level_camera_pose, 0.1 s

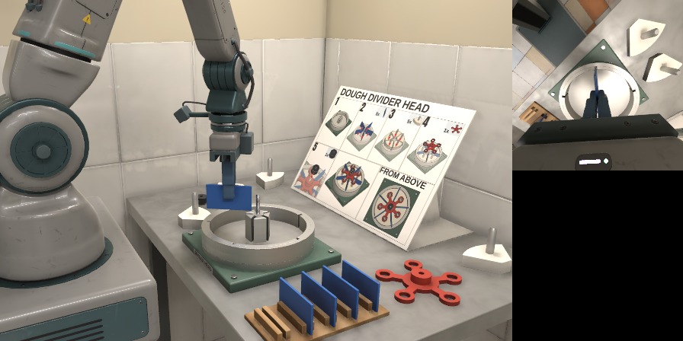R -51 314 881, 0 100 0, 14 0 99, 3. Base. Camera 1257, 0 30 96, 100 0 0
R487578470500600500514500599003 B500500500

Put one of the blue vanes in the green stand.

R487579470500600500514500599000
